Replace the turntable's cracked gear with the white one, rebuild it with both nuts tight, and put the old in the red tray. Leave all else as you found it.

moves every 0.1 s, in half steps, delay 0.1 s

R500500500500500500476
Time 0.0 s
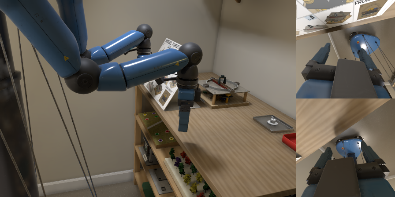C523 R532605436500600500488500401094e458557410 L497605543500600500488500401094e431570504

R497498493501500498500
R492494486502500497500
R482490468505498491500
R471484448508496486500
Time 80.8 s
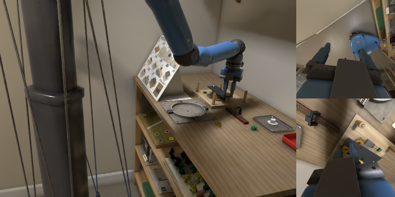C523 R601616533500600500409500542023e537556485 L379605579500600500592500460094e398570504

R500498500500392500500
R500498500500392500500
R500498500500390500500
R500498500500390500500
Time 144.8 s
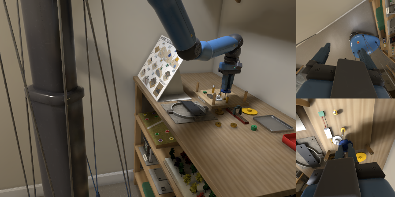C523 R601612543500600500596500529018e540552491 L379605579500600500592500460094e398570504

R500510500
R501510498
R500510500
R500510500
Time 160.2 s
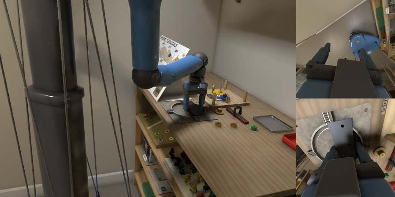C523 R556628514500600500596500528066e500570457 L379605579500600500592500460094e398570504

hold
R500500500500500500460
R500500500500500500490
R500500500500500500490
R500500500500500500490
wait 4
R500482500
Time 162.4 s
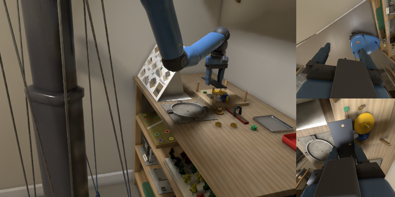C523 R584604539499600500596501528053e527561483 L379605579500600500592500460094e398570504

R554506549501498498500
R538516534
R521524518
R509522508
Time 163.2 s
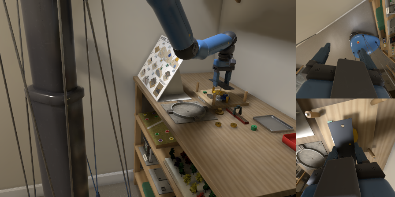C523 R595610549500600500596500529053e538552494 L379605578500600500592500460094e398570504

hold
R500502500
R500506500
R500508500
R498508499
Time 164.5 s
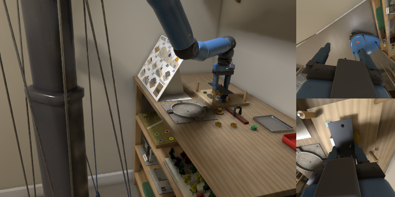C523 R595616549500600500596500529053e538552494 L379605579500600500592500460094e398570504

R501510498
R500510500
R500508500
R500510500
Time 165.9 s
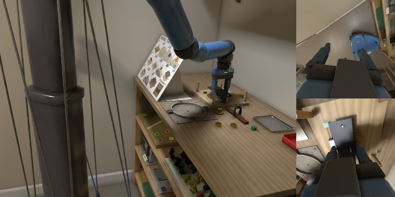C523 R595620549500600500596500529066e538552494 L379605578500600500592500460094e398570504

R500496500
R498488499
R498476499
R500462500
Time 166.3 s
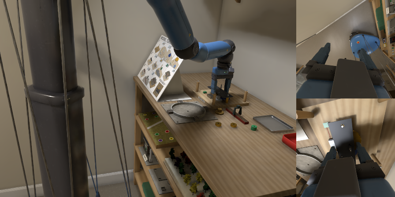C523 R595619549500600500596500529066e538552494 L379605579500600500592500460094e398570504

R500452500
R500450500
R500454493
R498460477
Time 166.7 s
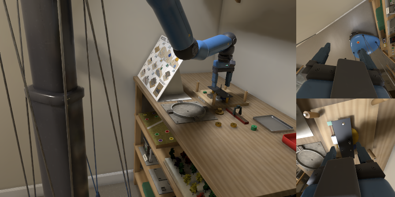C523 R595610549500600500596499529066e538552494 L379605579500600500592500460094e398570504

R499468461500506500500
R500480448500522500500
R498490437499532502472
R498494425499536502500
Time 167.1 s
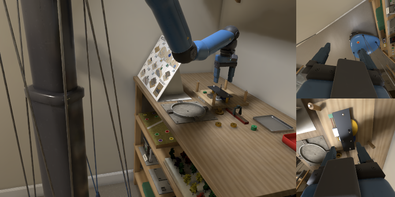C523 R595603542501600500598499522066e536555489 L379605579500600500592500460094e398570504

R499496416500536500500
R497500408500536500500
R495502407500536500500
R497500408497536501500
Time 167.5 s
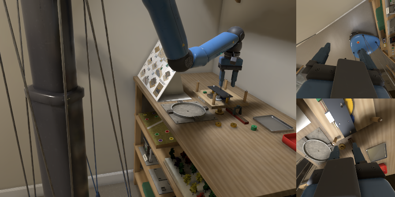C523 R595602523500600501600500494038e531561478 L379605579500600500592500460094e398570504

R498502411497538501500
R498506418500538500500
R499510423500536500500
R499514431499536502500
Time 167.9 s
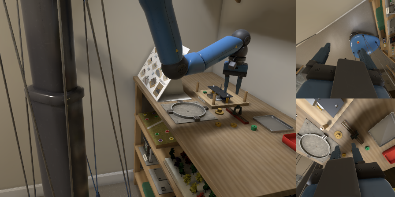C523 R594602504500600500594500466038e525565469 L379605578500600500592500460094e398570504

R498518437499534502500
R498522444498530499500
R498530447498522499500
R499542450500512500500
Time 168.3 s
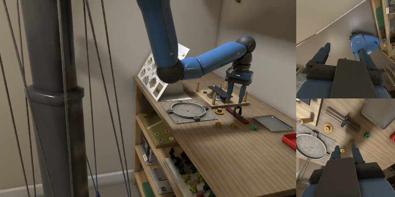C523 R594606490500600500582500443038e521567464 L379605578500600500592500460094e398570504

R499552457
R499552471
R500542486
R500528496
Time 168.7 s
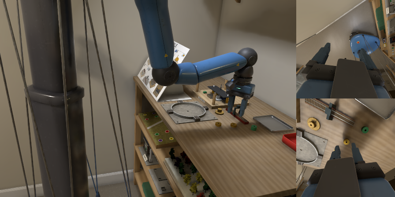C523 R593617480500600500579501439038e517568461 L379605578500600500592500460094e398570504

R500516500
hold
hold
R500510500
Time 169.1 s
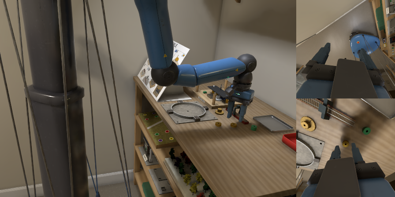C523 R594621480500600500579500439038e516568461 L379605579500600500592500460094e398570504

R498520499
R498530499
R500534500
R500528500
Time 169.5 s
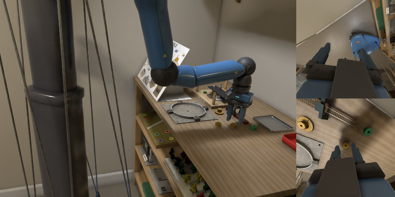C523 R593625480500600500579500439038e516568460 L379605578500600500592500460094e398570504

R500516500
hold
hold
R500500500500498500462
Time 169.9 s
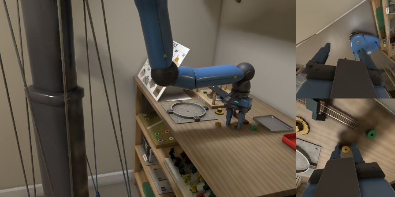C523 R594630480500600500579500439038e516568460 L379605579500600500592500460094e398570504

hold
hold
hold
hold
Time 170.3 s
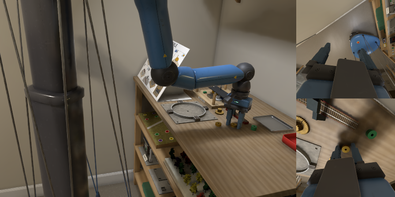C523 R594630480500600500580500439028e516568460 L379605579500600500592500460094e398570504

hold
hold
hold
R500488500
R500472500
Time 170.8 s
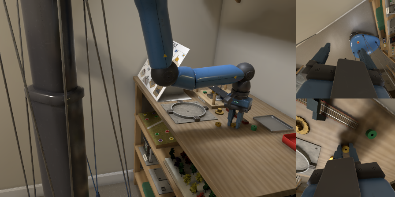C523 R594629480500600500580500439024e516568460 L379605579500600500592500460094e398570504

R501450506
R501430513
R503418528
R506416546
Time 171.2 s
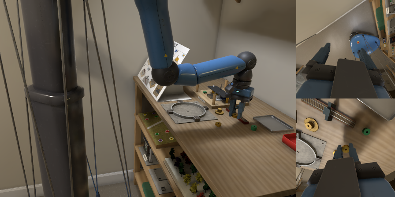C523 R594617482500600500580500439024e517568461 L379605578500600500592500460094e398570504

R510428566500502500500
R512446581
R514466594
R515482600500502500500
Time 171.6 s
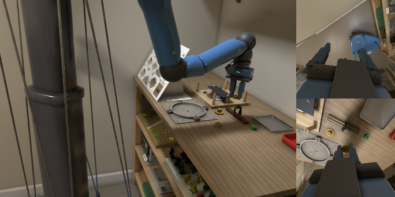C523 R596603498500600500579500439024e524566466 L379605578500600500592500460094e398570504

R515492602
R514498601
R514504594502502501500
R514508585
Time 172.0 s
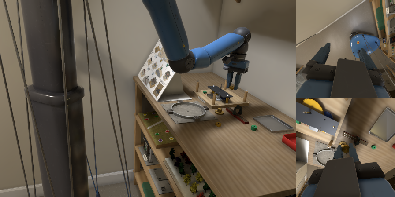C523 R599602520500600499578499438024e532561477 L379605579500600500592500460094e398570504

R510516566
R506528546
R503538525
R503538507
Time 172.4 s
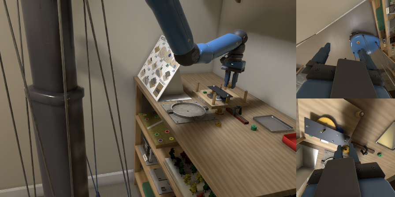C523 R601607534500600500578500437024e538556485 L379605579500600500592500460094e398570504

R499530497
R499518497
R500508500
hold
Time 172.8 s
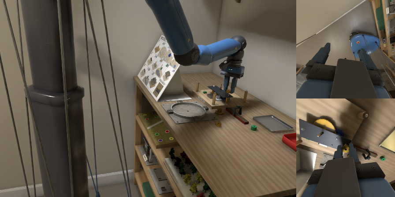C523 R601612534500600500578500437024e538556486 L379605578500600500592500460094e398570504

hold
R498500499
R498502499
R500504500
R500508500
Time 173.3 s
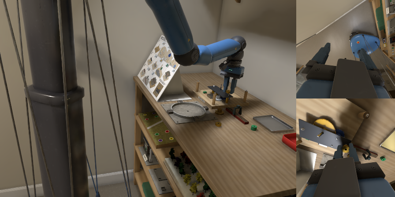C523 R601613534500600500578500437024e538556486 L379605579500600500592500460094e398570504

R500510500
R500510500
R501510498
R501508498
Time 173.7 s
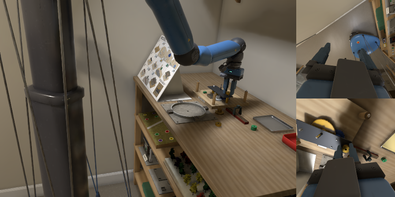C523 R601615534500600500578500437024e538556486 L379605579500600500592500460094e398570504

hold
R500502500
hold
hold
R500502500500544500500
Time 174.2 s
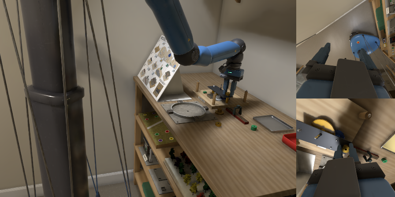C523 R601616534500600500578500437024e538556486 L379605578500600500592500460094e398570504

R500502500498588499500
R500502500498602499500
R500502500500604500500
R500502500500604500500
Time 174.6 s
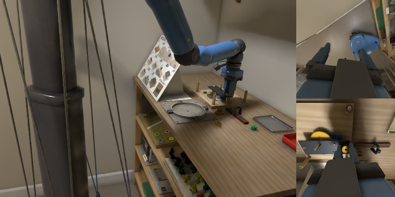C523 R601616534500600500537500407024e538556486 L379605578500600500592500460094e398570504

R500502500500604500500
R500502500500604500500
R500502500500606500500
R500502500500606500500
